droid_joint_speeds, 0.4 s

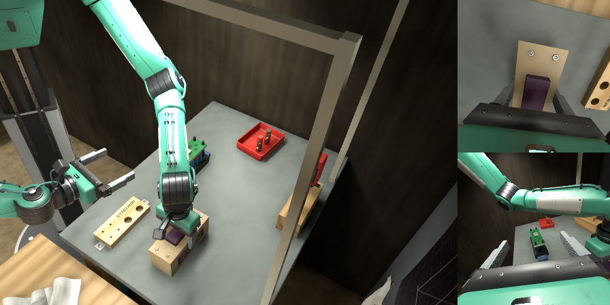R joints 35 10 -75 78 -54 48 -96, 393 213 233, -39 91 -11, 92 39 0, 110. L joints 18 26 -24 79 30 -87 139, 557 322 59, -1 0 -100, -84 -55 1, 74. Torso joints 931. Camera 1068 178 903, -63 34 -70, 43 90 6

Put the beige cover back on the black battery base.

[0.00, 0.00, 0.00, 0.01, 0.00, -0.01, 0.01, 0.00, -0.05, 0.10, 0.02, 0.23, 0.08, -0.13, 0.07, 0.42, -0.002]
